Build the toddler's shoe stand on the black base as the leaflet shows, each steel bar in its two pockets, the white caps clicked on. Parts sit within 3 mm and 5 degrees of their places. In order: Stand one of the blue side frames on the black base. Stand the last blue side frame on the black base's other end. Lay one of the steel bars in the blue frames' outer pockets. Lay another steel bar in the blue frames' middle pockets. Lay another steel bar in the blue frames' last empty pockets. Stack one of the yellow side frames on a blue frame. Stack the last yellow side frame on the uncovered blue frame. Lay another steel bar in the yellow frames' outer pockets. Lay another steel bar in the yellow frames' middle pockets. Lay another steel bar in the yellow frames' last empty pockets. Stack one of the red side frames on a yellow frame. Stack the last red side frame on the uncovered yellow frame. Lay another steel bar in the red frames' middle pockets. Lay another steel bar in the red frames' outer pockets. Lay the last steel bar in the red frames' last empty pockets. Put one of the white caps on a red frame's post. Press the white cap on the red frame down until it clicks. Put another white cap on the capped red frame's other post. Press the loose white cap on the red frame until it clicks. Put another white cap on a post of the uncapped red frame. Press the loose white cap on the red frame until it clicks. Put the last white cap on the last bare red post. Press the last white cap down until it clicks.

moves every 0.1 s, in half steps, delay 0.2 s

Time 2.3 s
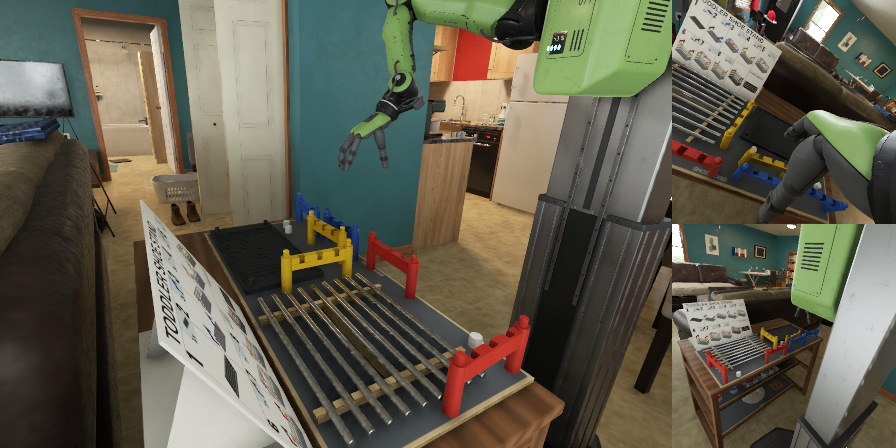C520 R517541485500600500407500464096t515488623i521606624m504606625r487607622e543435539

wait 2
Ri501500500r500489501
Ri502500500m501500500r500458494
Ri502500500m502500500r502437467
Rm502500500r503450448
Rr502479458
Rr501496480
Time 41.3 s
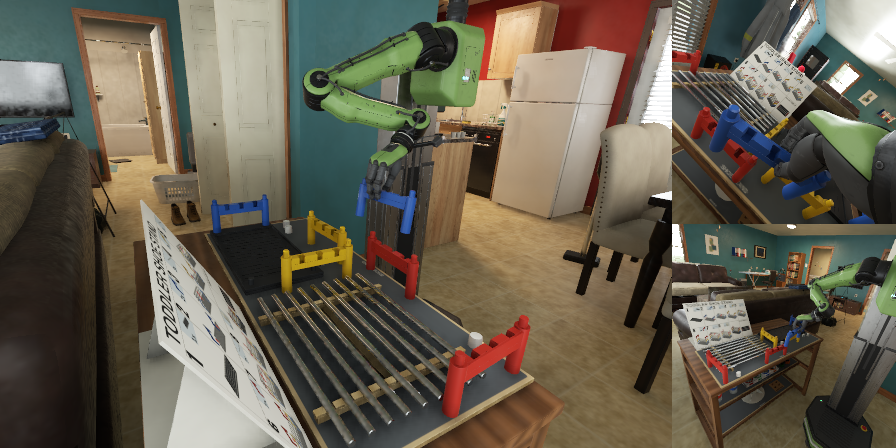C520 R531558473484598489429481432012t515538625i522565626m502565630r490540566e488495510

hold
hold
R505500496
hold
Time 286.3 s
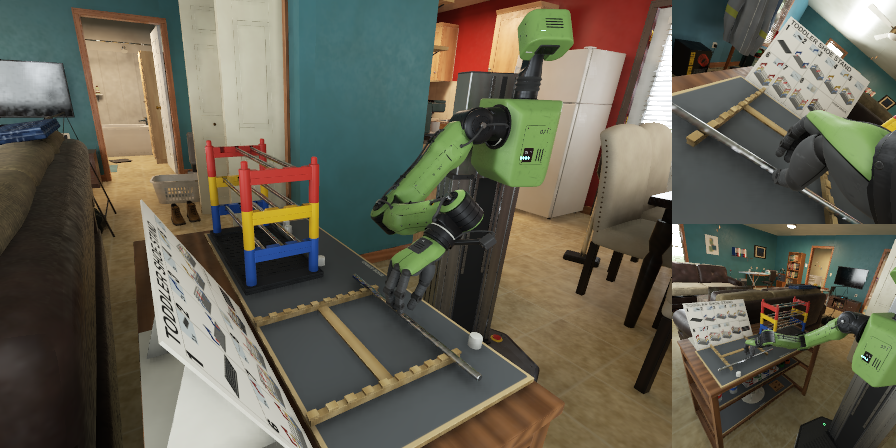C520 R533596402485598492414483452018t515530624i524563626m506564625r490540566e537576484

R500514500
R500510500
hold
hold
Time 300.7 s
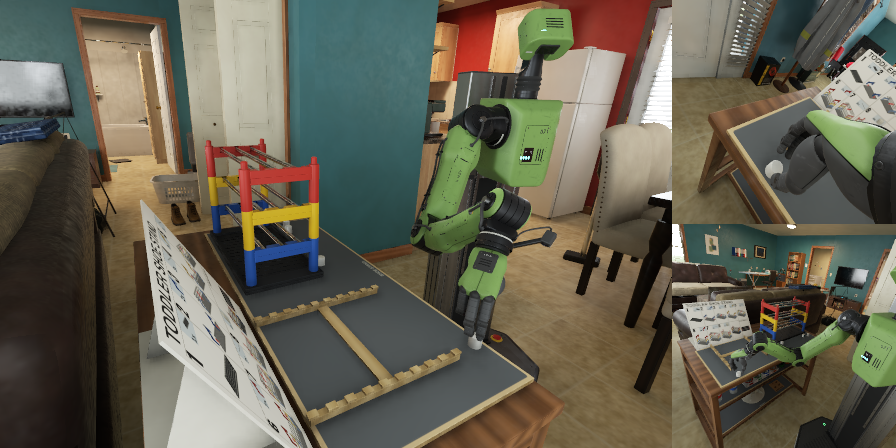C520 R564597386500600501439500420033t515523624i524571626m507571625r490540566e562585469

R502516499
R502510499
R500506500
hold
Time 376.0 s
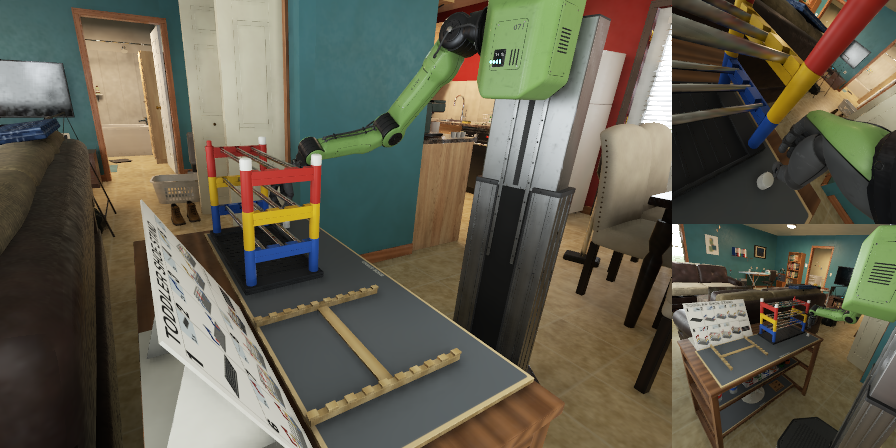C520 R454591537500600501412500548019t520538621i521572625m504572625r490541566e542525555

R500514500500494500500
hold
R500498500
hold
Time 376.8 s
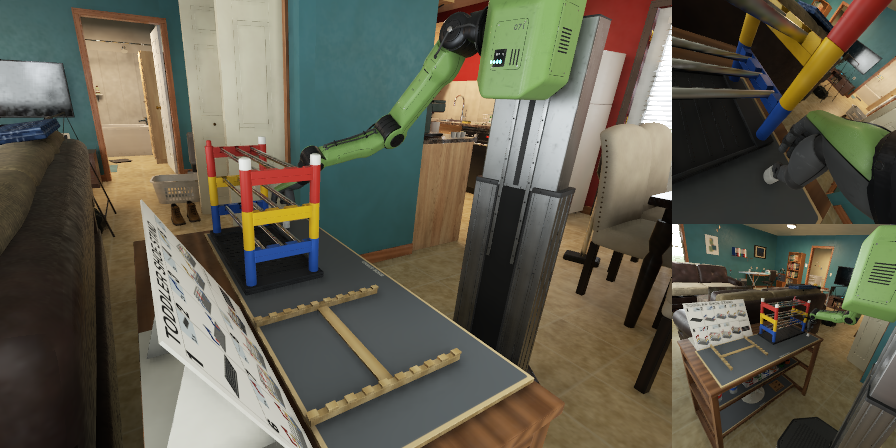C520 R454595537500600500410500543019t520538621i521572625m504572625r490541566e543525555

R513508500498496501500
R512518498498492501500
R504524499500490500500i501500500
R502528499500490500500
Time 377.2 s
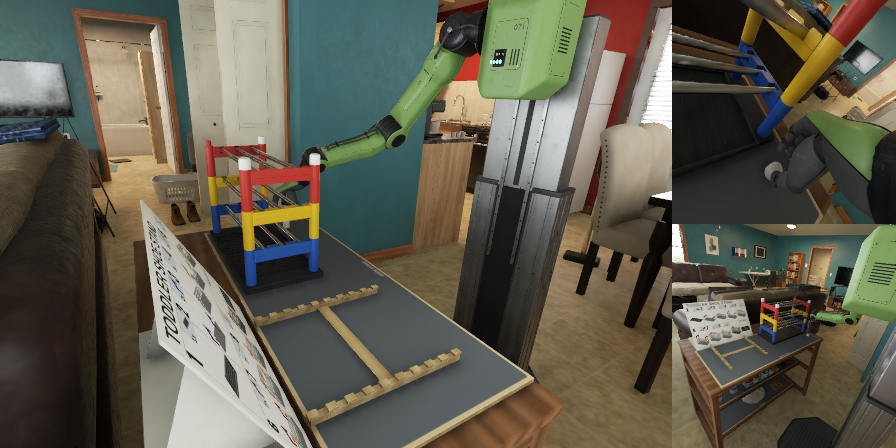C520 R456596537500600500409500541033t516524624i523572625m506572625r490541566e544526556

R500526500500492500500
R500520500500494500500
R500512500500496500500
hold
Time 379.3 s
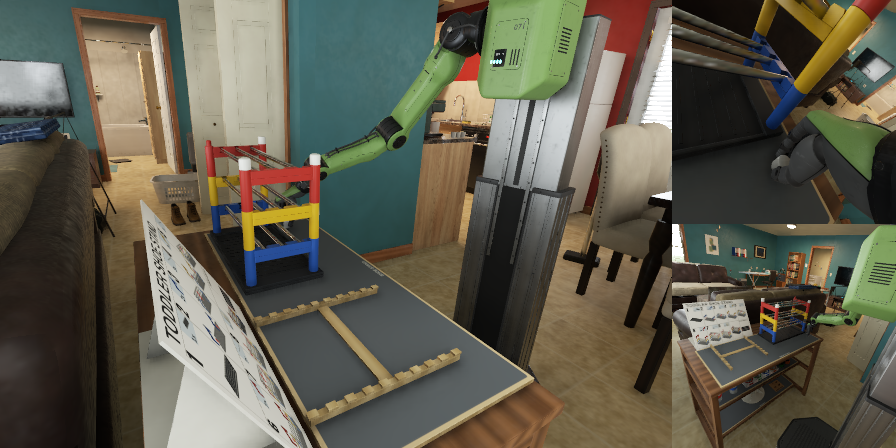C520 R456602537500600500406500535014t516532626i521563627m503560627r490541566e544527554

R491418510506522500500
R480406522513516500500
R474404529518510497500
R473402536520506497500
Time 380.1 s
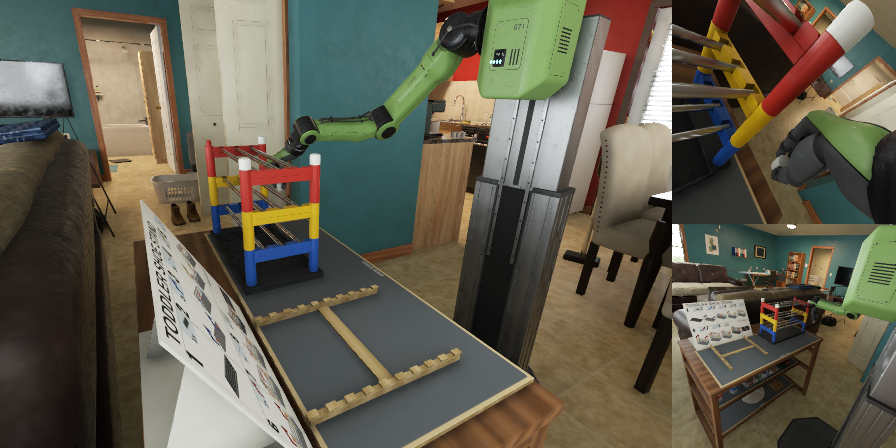C520 R449565547502598518415492551014t517532625i521563627m503560627r490541566e535517562

R471398515512504498500
R456402503507500495500
R443410491501496491500
R434420478497490491500
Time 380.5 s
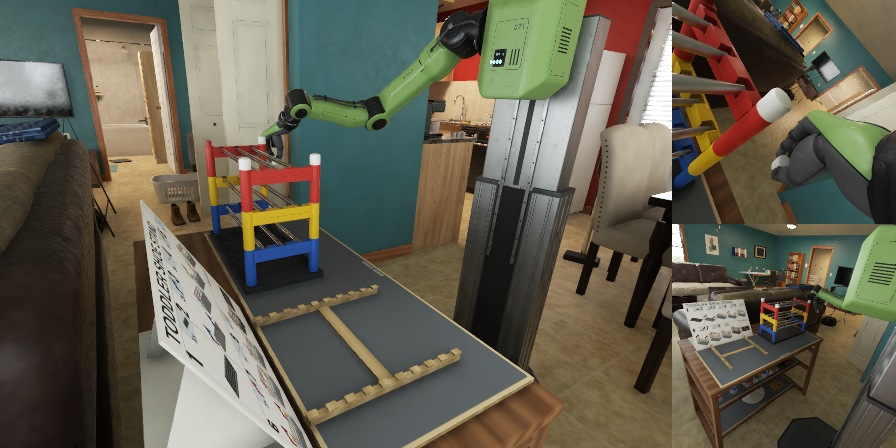C520 R443545551504596527416489553014t517532625i521563627m503560627r490541566e527510561

R429430464490486491500
R428444450485484493500
R431456434482482496500
R439474420480482503500
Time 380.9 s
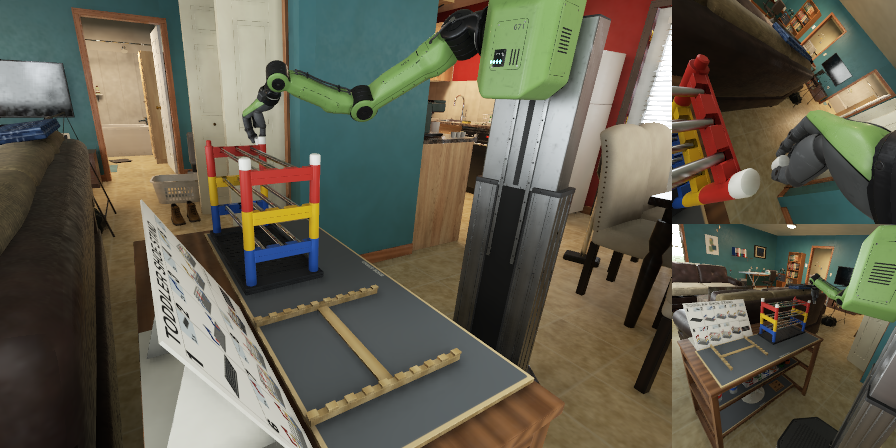C520 R431531546509597523412497547014t517532625i521563627m503560627r490541566e518504552

R445484414479484508500
R452488416481484507500
R458484422486484507500
R470486436489486506500
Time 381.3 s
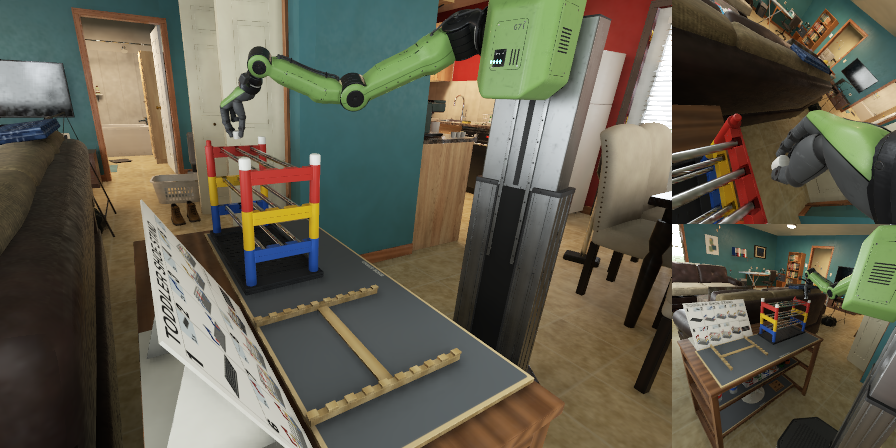C520 R418527530505599509407502536014t517532625i521563627m503560627r490541566e509495537

R480490452491490505500
R490496474
hold
R500500500
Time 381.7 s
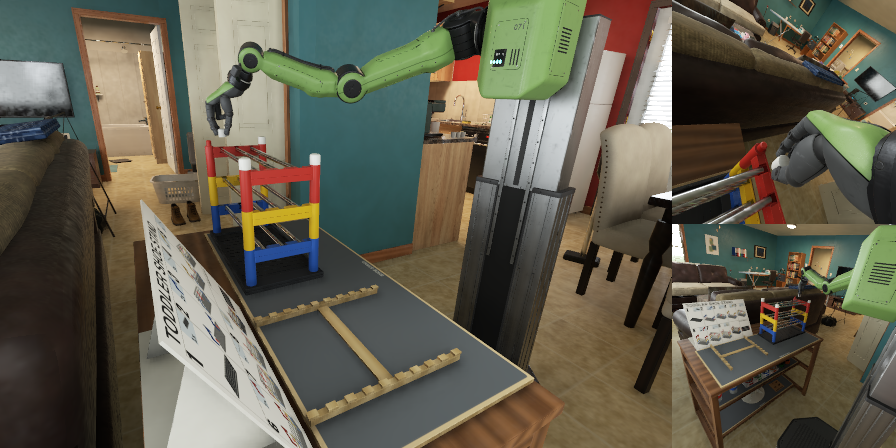C520 R412524517501600502404501528014t517532625i521563627m503560627r490541566e506489528

hold
B501500500
B509500499
B522500498
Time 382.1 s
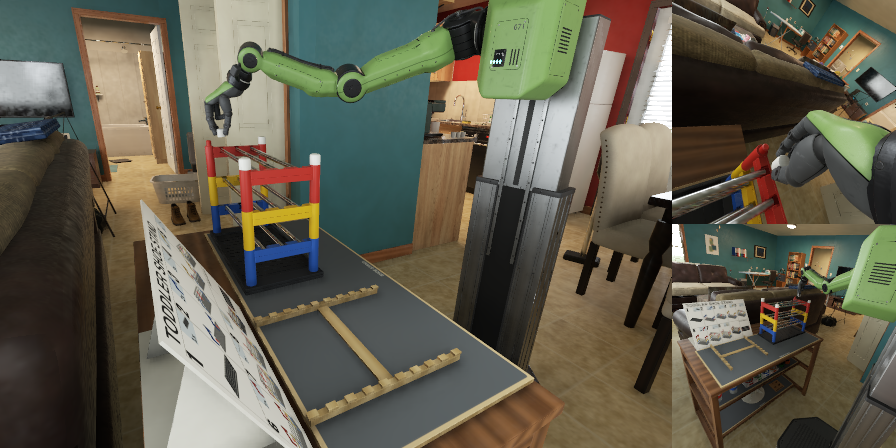C520 R412524517501600502404500528014t517532625i521563627m503560627r490541566e506489528

B531500497
B528500497
B516500499
hold
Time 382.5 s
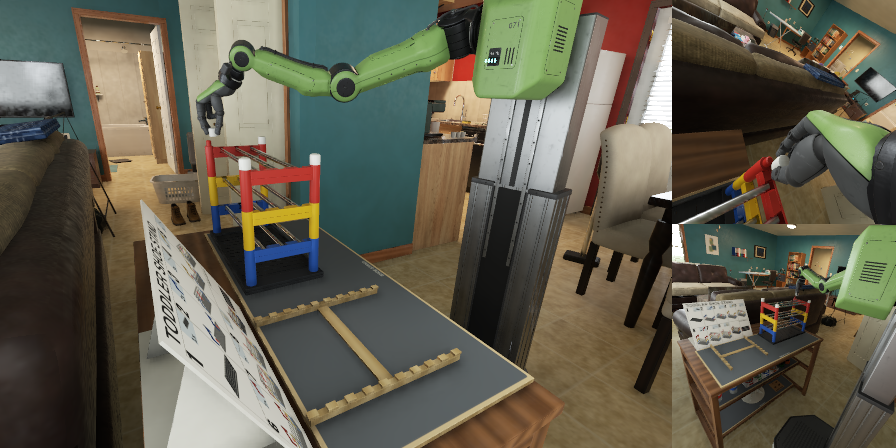C520 R404525512501600502404500528014t517532625i521563627m503560627r490541566e498489522

hold
hold
hold
hold
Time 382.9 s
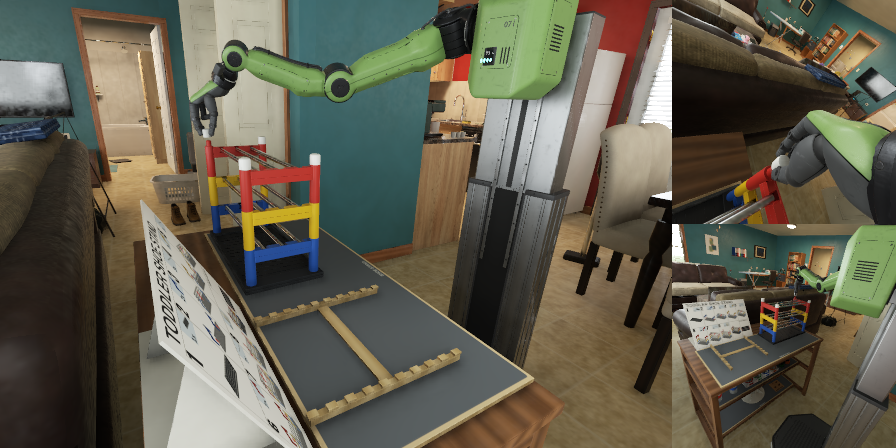C520 R404524512501600502404500528014t517532625i521563627m503560627r490541566e497489522

hold
hold
hold
R507500502497508503500
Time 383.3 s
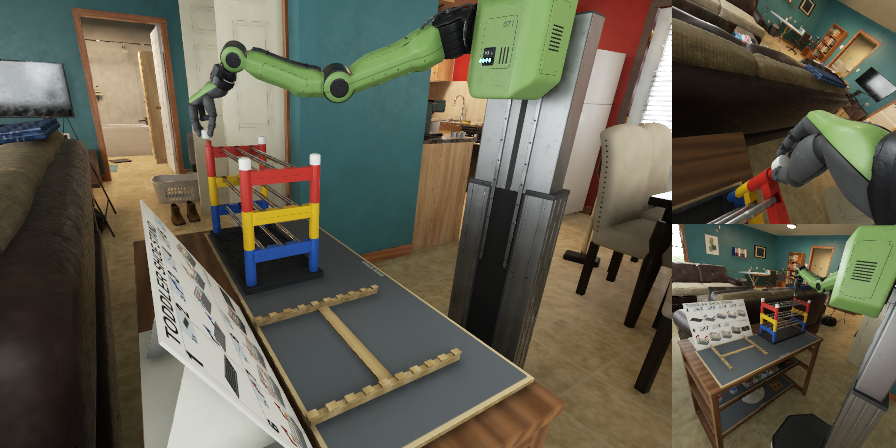C520 R403525511501600502404501528014t517532625i521563627m503560627r490541566e497489522

R507506502493514505500
R505512502494512502500
R503512503
R503514501
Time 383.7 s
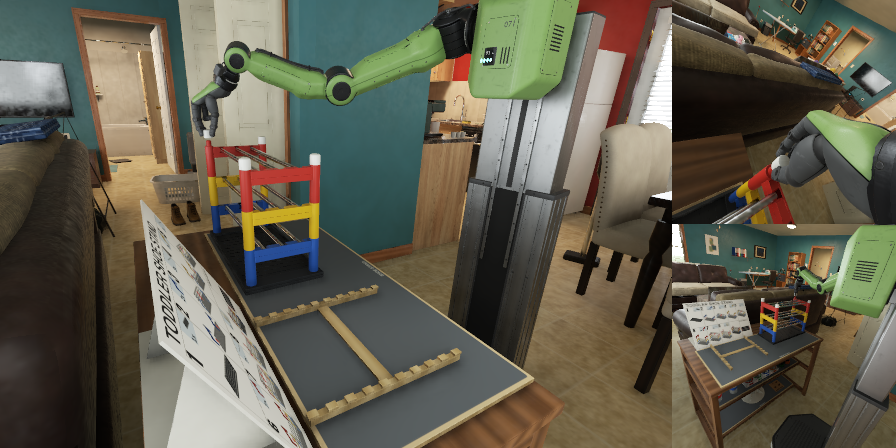C520 R404525512499600500406499534014t517532625i521563627m503560627r490541566e498491523

R502516499
R499516498
R500518500
hold
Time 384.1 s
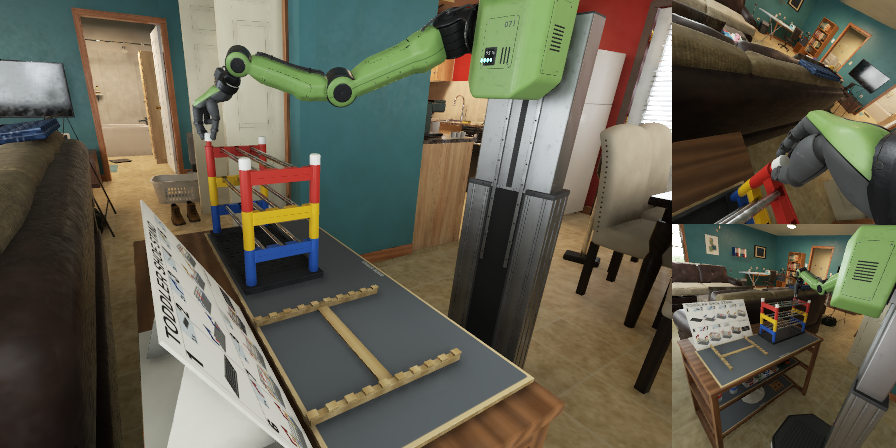C520 R405528512499600499406499535014t517532625i522563627m503560627r490541566e499493523

hold
R502498499
hold
hold
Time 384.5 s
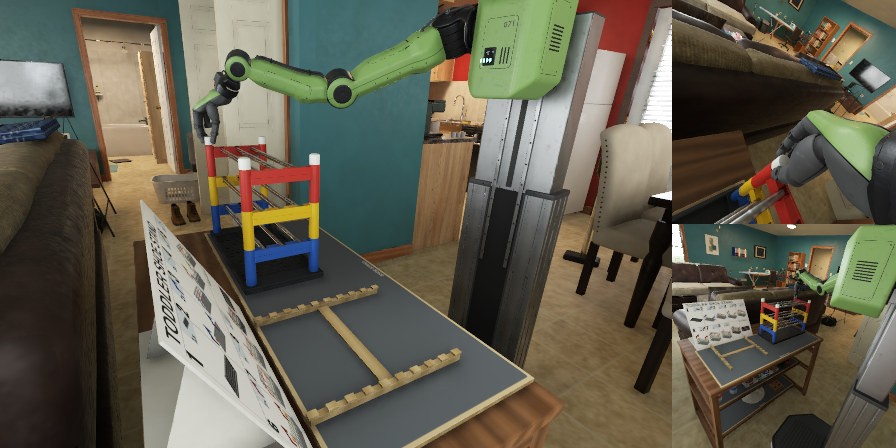C520 R405529512499600499406500535014t517532625i522563627m503560627r490541566e499493523

Rt496493499i500507500m500508500
Rt496486499m500507499
Rt497485499i500507500m500507499
Rt498486499i500506500m500508500
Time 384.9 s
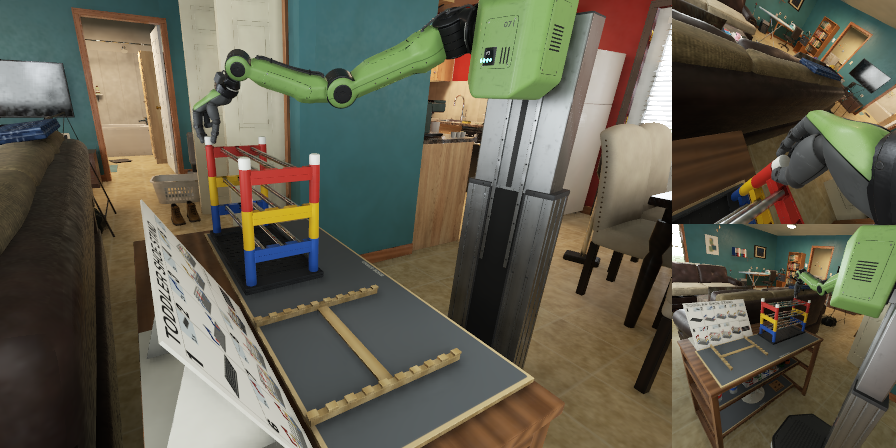C520 R405529512499600499406500535019t515530625i522566627m503563626r490541566e499493523

Rt499498499i500503499
Rt499504500m501504500
Rt499507500
Ri499500499
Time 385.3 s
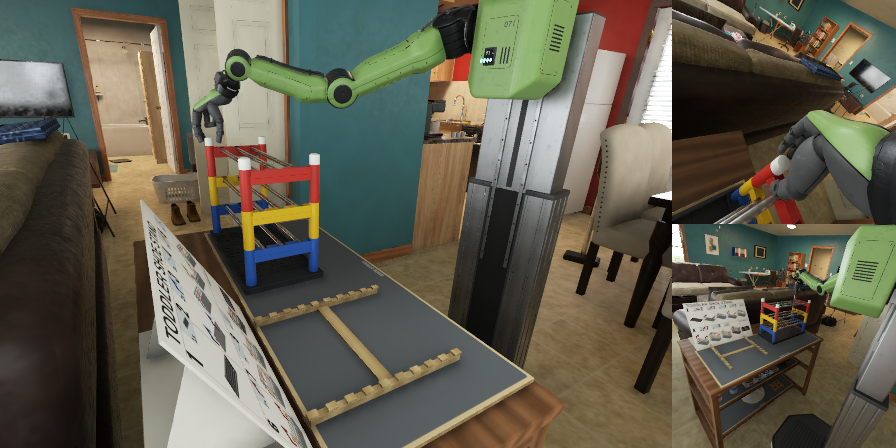C520 R405529512499600499406500535039t512518624i522572626m503572626r490541566e499493523

hold
Rt500501500
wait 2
R500492500
R500482500
R498474501
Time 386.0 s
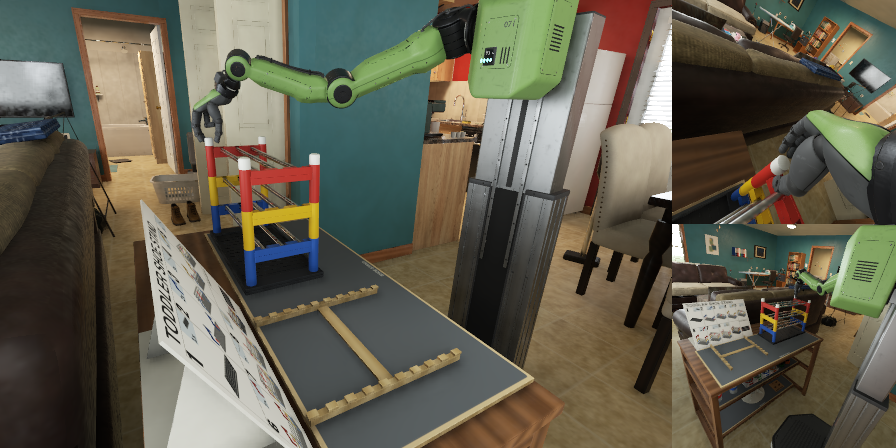C520 R405529512499600499406500535034t512523624i521572625m504573626r490541566e499493523

R492474501500498500500
R478480504500492500500
R468490505500488500500
R470502505500490500500
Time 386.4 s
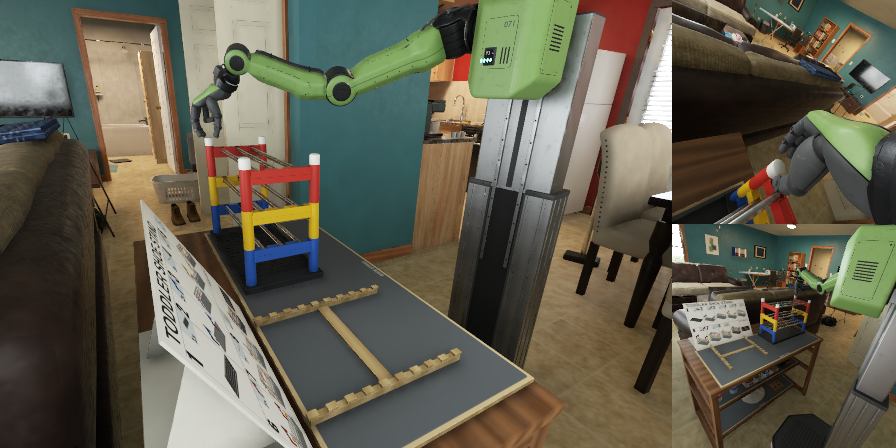C520 R404525512499600499406500534034t512523624i521572625m504573626r490541566e497489522

R480510503501492502500
R492518503
R501524502500500500500
R505530502500504500500
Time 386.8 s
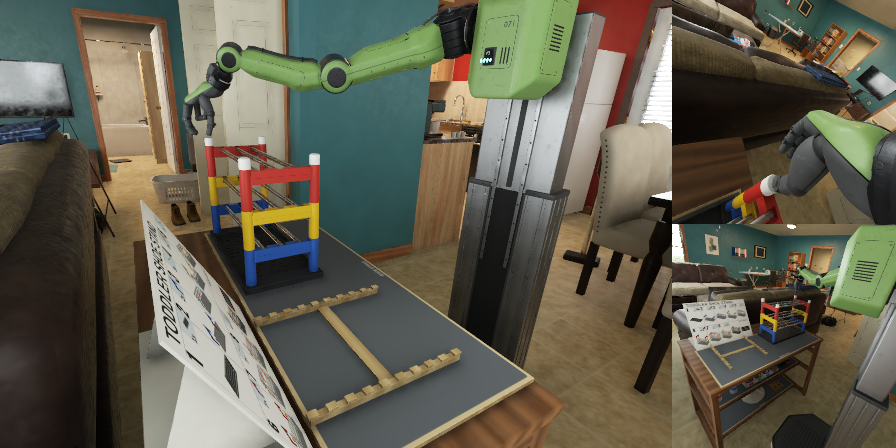C520 R398525513499600499404499527034t512523624i521572625m504573626r490541566e495483520

R506538504t501500501
Rt501497502
R500536504t501494502
Rt501490503
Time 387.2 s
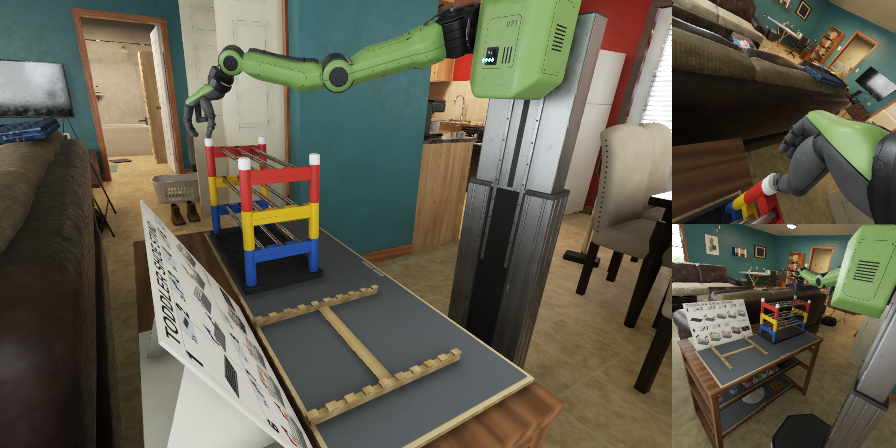C520 R399526513498600499404498529031t513526623i521572625m504573626r490541566e495484520

Rt501488502
Rt500487502
Rt499488501
Rt498489500
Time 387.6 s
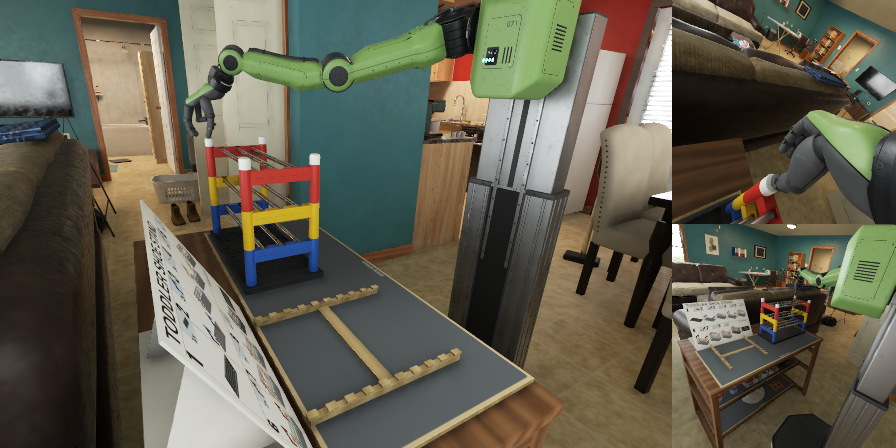C520 R399526513498600498404499529034t515523625i521572625m504573626r490541566e495483520

Rt498491499
R503526503t497494499
R501506504t497497499
R502472506t497499500
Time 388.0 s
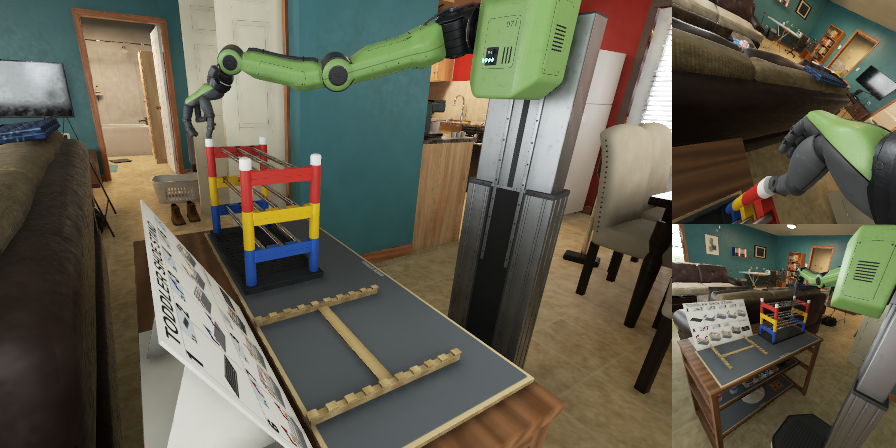C520 R399526513498600498404499529038t516519624i521572625m504573626r490541566e495483520

R505436507503500501500t498501500
R524414513506504498500
R550422524509506495500
R571446536514510493500
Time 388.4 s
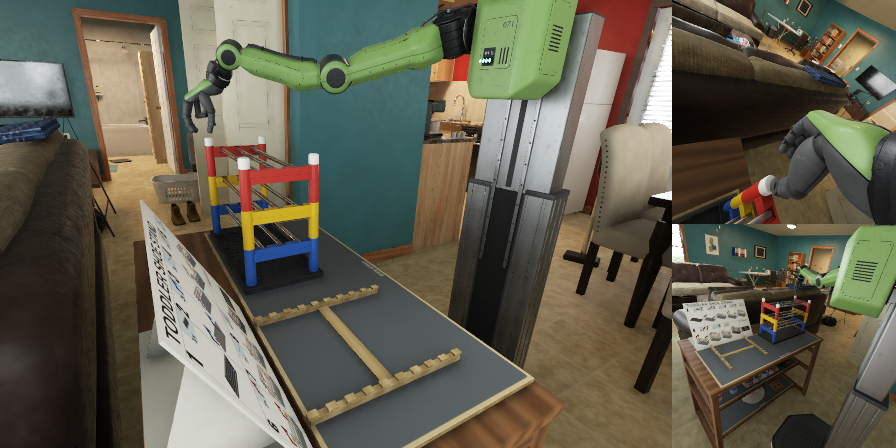C520 R399518514500600500404500529038t514519624i521572625m504573626r490541566e495483522

R578466544517512494500
R586476547520512497500
R591476550521512499500
R588476546521510499500
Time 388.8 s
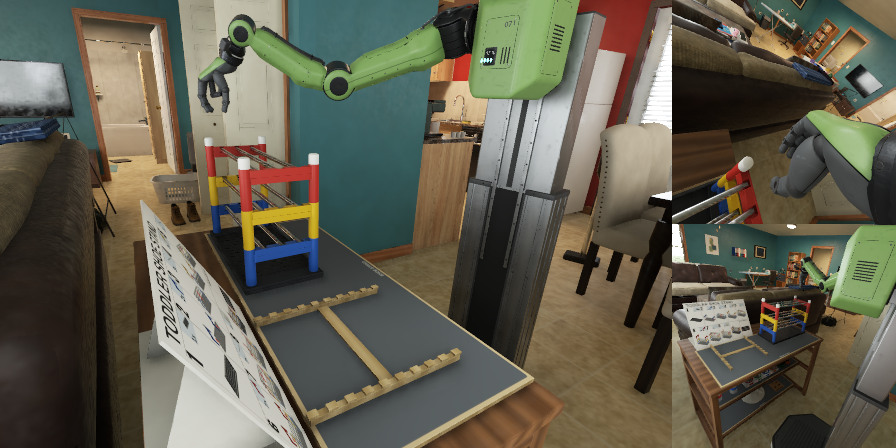C520 R411508521503600508406500535037t514520624i521572625m504573626r490541566e498489529

R577478540519510499500
R558486530515506501500
R540492521511506500500
R522496513
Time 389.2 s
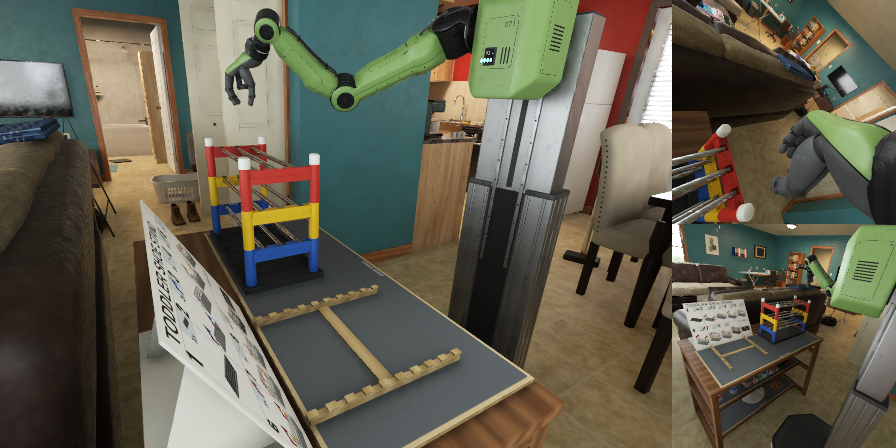C520 R428503530504598522409494541037t514520624i521572625m504573626r490541566e503496541

hold
R503500501
R502500499
hold
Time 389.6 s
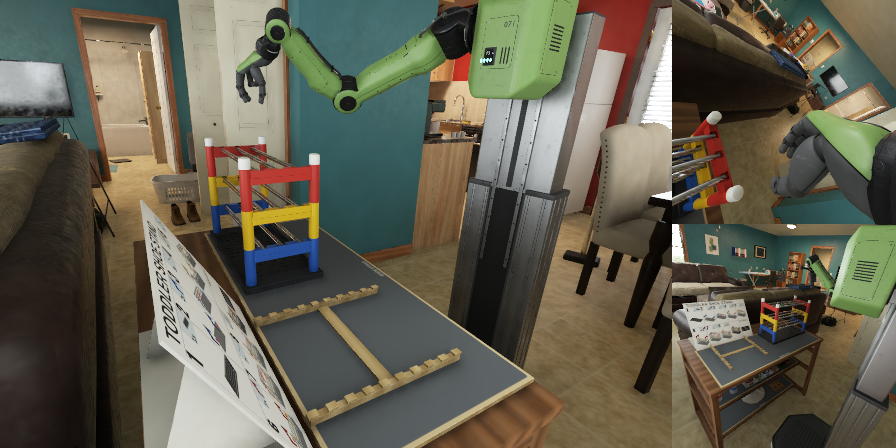C520 R434502533504596526410492543037t514520624i521572625m504573626r490541566e505497545

hold
hold
hold
hold
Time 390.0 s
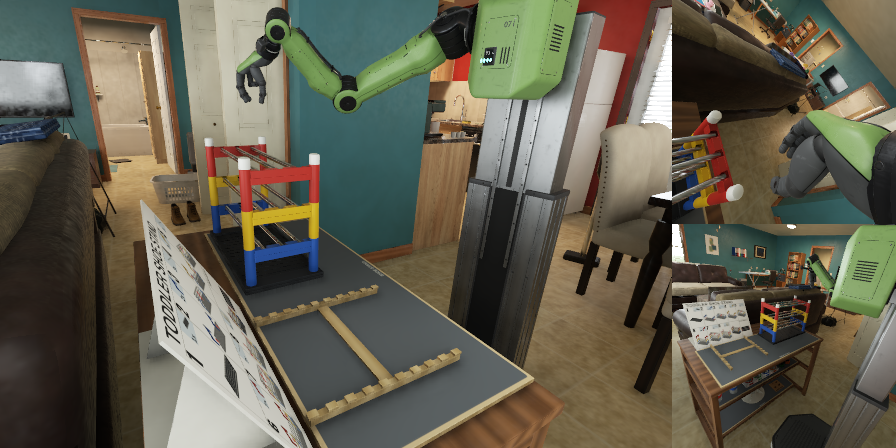C520 R434502533504596526410492543037t514520624i521572625m504573626r490541566e505497545

hold
hold
hold
hold
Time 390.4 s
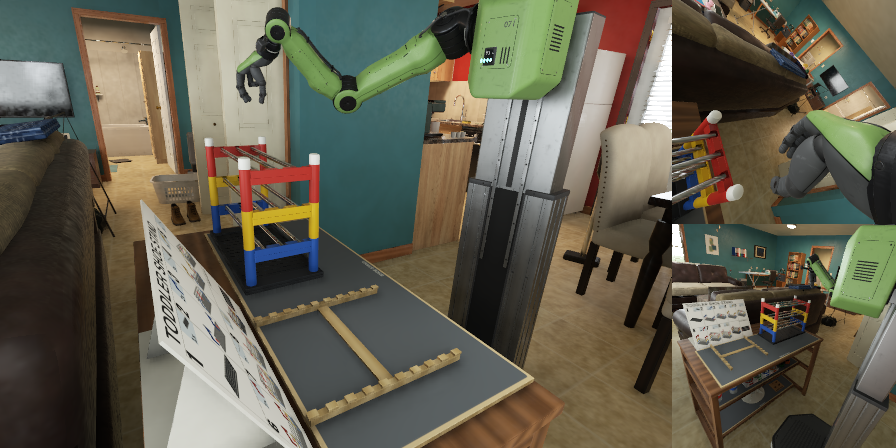C520 R434502533504596526410492543037t514520624i521572625m504573626r490541566e505497545

done
